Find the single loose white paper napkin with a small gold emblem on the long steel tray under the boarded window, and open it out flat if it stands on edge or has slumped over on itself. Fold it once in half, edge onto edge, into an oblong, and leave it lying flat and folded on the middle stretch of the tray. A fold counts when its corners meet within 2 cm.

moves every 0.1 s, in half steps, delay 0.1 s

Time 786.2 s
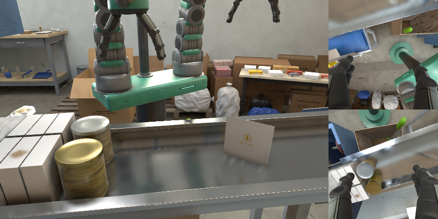C523 R480525395500600500598500482126t500425646i512574647m488574647e463438454 L574509459500600500402500518126t500575645i512426647m488426647e552432517

hold
R509502498500506498500t500506500i500494500m500494500
R520506495501516496500t500512500i500489500m500489500
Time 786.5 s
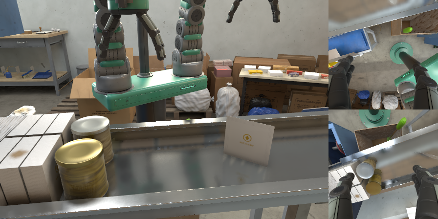C523 R480525395500600500598500481126t500425646i512573647m488573647e463438454 L574509459500600500402500518126t500575645i512426647m488426647e552432517

R529510491501524496500t500511500i500489500m500489500
R532512489501528494500t500509499i500490499m500490499
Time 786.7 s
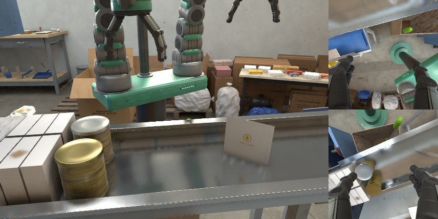C523 R483526395502600501597499474114t500434646i512565647m488565647e464439453 L574509459500600500402500518126t500575645i512426647m488426647e552432517

R533512492501528494500t500507500i500489500m500489500
R531512491503528495500t500506500i500489500m500489500
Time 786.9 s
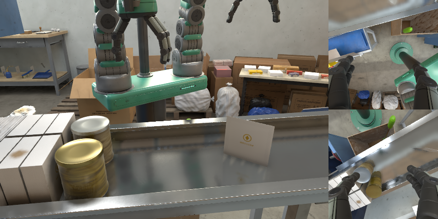C523 R487527393504600501593497464103t500439646i512559647m488559647e466440451 L574509459500600500402500518126t500575645i512426647m488426647e552432517

R533514492503528495500t500506500i500488500m500488500
R533516492501528494500t500506500i500489500m500489500
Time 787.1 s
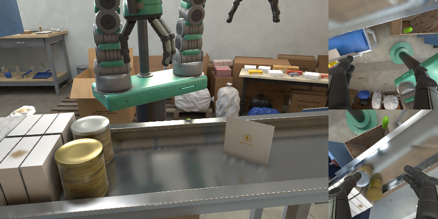C523 R490528392505600502589496454093t500442646i512553647m488553647e468441450 L574509459500600500402500518126t500575645i512426647m488426647e552432517

R533514492501528494500t500507500i500489500m500489500
R533512492502528492500t500508500i500488500m500488500
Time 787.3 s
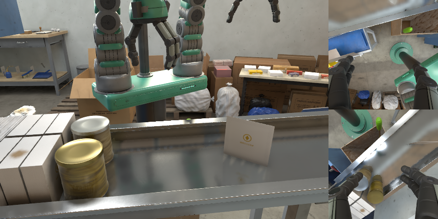C523 R494530392508600502584495445083t500446646i512546647m488546647e469442448 L574509459500600500402500518126t500575645i512426647m488426647e552432517

R531512491502528492500t500509500i500488500m500488500
R533512494501528494500t500509500i500488500m500488500
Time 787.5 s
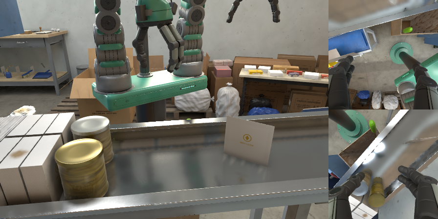C523 R498531391510599502577493437071t500451646i512539647m488539647e471443447 L574509459500600500402500518126t500575645i512426647m488426647e552432517

R533512494501528494500t500509500i500488500m500488500
R533512492501528494500t500509500i500488500m500488500
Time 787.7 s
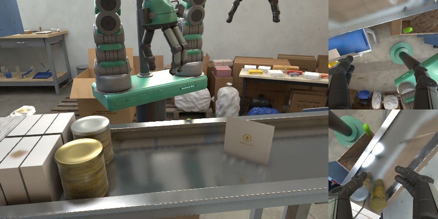C523 R501533390512599501570492429059t500456646i512532647m488532647e472444446 L574509459500600500402500518126t500575645i512426647m488426647e552432517

R531512491501528494500t500511500i500487500m500487500
R531510491501528494500t500512500i500488500m500488500
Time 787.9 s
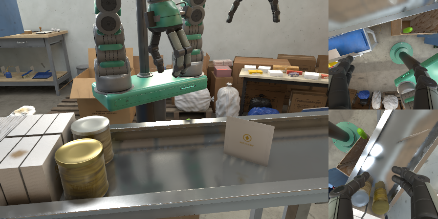C523 R505534389514599501562492422046t500462646i512525647m488525647e474445445 L574509459500600500402500518126t500575645i512426647m488426647e552432517

R531510491501528494500t500512500i500494500m500494500
R531512491501528494500t500513500i500496500m500496500
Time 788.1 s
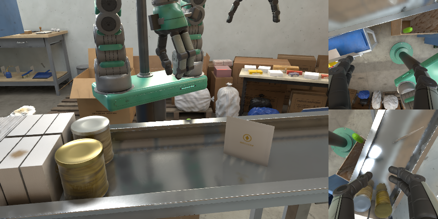C523 R508535388516599500553491416032t500469646i512518647m488518647e475446445 L574509459500600500402500518126t500575645i512426647m488426647e552432517

R531512493502528492500t500513500
R529512493504528493500t500508497i500492497m500492497
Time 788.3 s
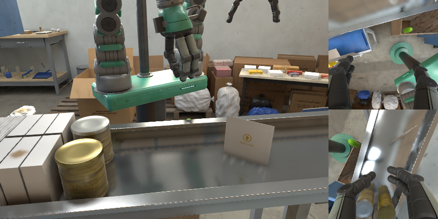C523 R512536387518598498544490411023t500476646i512517647m488517647e477447444 L574509459500600500402500518126t500575645i512426647m488426647e552432517

R529512493503528495500t500502500i500499500m500499500
R529512493501528494500t500505499i500497499m500497499
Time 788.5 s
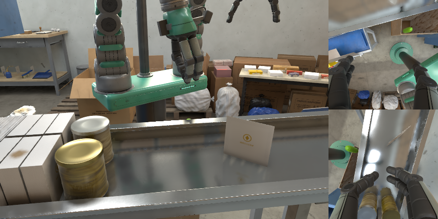C523 R515537386520598498534491406014t500482645i512513646m488513646e478448444 L574509459500600500402500518126t500575645i512426647m488426647e552432517

R528510495501528494500t500501501i500503501m500503501
R526510494501528494500
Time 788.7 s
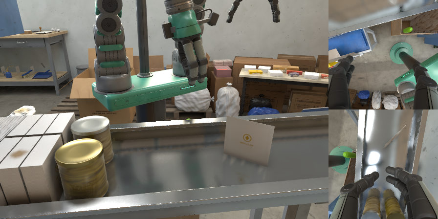C523 R518539385522597496523491403013t500483645i512513646m488513646e480449443 L574509459500600500402500518126t500575645i512426647m488426647e552432517

R529512493501528494500
R531512493501528494500
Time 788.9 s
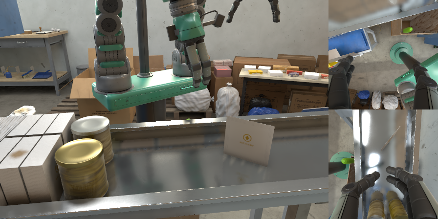C523 R521540385523597495513491401014t500484645i512515646m488515646e481450443 L574509459500600500402500518126t500575645i512426647m488426647e552432517

R537514491501528494500
R546516489501528494500
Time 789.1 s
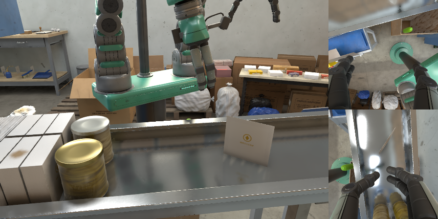C523 R524541384525597493502492400014t500483645i512515646m488515646e483451443 L574509459500600500402500518126t500575645i512426647m488426647e552432517

R549518488501528494500
R546516489501528494500
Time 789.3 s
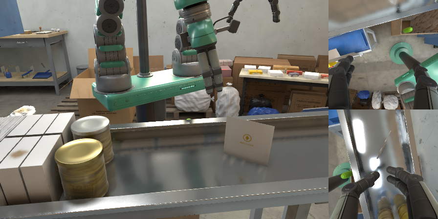C523 R530543382525596491492493401015t500483645i512515646m488515646e486453443 L574509459500600500402500518126t500575645i512426647m488426647e552432517

R542514490501528494500
R541514492501528494500
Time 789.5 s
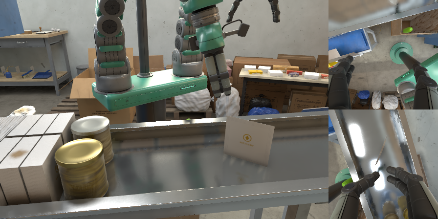C523 R534545381526596489481494402015t500483645i512515646m488515646e490455442 L574509459500600500402500518126t500575645i512426647m488426647e552432517

R540514489502528492500
R540514489500528492500
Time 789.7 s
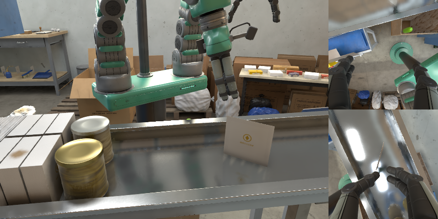C523 R539546380527596487471496405015t500483645i512515646m488515646e493457442 L574509459500600500402500518126t500575645i512426647m488426647e552432517

R540514489500528494500
R537514491501526494500
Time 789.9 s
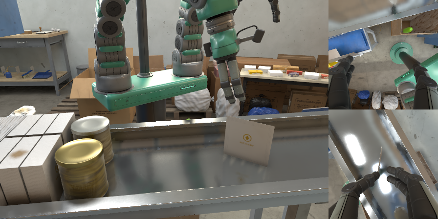C523 R543548379528595485461497408015t500483645i512515647m488515646e495459442 L574509459500600500402500518126t500575645i512426647m488426647e552432517

R533514492501524494500
R528512495501522496500
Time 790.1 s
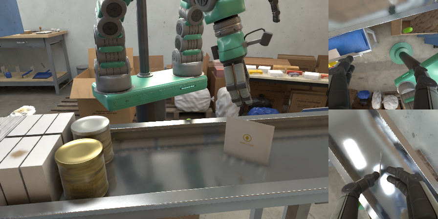C523 R547549378528594483452498412015t500483645i512515647m488515646e498461442 L574509459500600500402500518126t500575645i512426647m488426647e552432517

R519506497501516496500
R509502498
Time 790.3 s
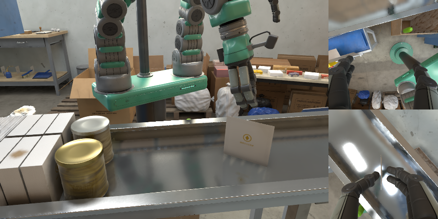C523 R550551377528594481445499416015t500483645i512515647m488515646e501463442 L574509459500600500402500518126t500575645i512426647m488426647e552432517

hold
hold
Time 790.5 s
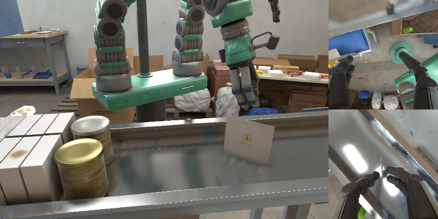C523 R551551377528594481444500417015t500483645i512515646m488515646e501463442 L574509459500600500402500518126t500575645i512426647m488426647e552432517

hold
R500504502
R500506506
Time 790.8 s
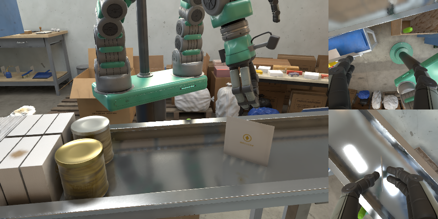C523 R551551377529594481444500417015t500483645i512515647m488515646e501463442 L574509459500600500402500518126t500575645i512426647m488426647e552432517

R502506509
R502510507500502500500
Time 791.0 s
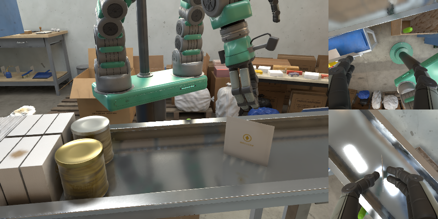C523 R551551378529594481444500417015t500483645i512515646m488515646e501463443 L574509459500600500402500518126t500575645i512426647m488426647e552432517

R503524505
R501540502t500503500i500497500m500497500
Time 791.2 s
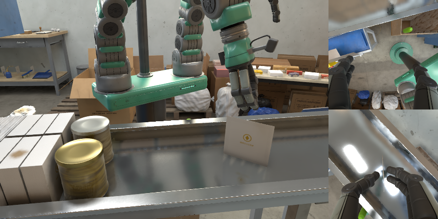C523 R551553379528594480443500418015t500483645i512515647m488515646e502464443 L574509459500600500402500518126t500575645i512426647m488426647e552432517

R500568500t500505500i500495500m500495500
R500588500
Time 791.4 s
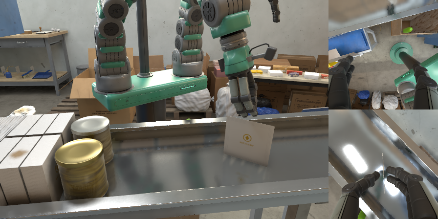C523 R551558379528594481443500418012t500485645i512514647m488514647e503465443 L574509459500600500402500518126t500575645i512426647m488426647e552432517

R500564502t500505500i500495500m500495500
Rt500505500i500495500m500495500
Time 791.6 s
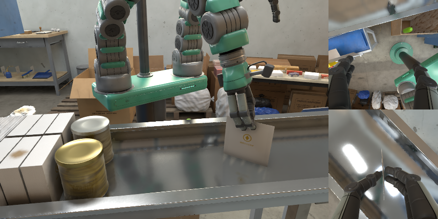C523 R551568379528594481443501418006t500488645i512511647m488511647e504470441 L574509459500600500402500518126t500575645i512426647m488426647e552432517

R500500498t500505500i500495500m500495500
Rt500505500i500495500m500495500
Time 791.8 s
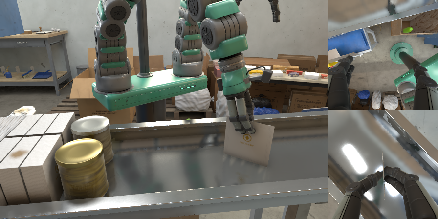C523 R551569379528594481443500418000t500491645i512508647m488508647e505471440 L574509459500600500402500518126t500575645i512426647m488426647e552432517

Rt500501500i500499500m500499500
Rt500501500i500499500m500499500
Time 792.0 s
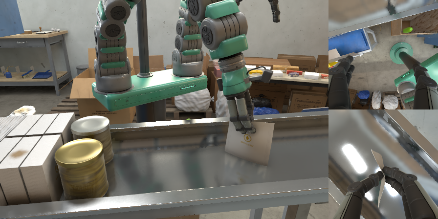C523 R551569379528594481443500418000t500493646i512506647m488506647e505471440 L574509459500600500402500518126t500575645i512426647m488426647e552432517

Rt500502499i500498499m500499499
hold
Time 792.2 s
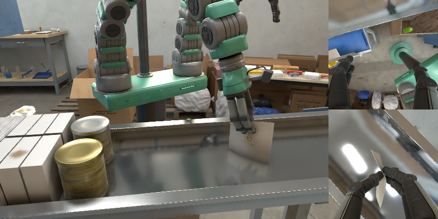C523 R551569379528594481443500418000t500493646i512506647m488506647e505471440 L574509459500600500402500518126t500575645i512426647m488426647e552432517

hold
hold
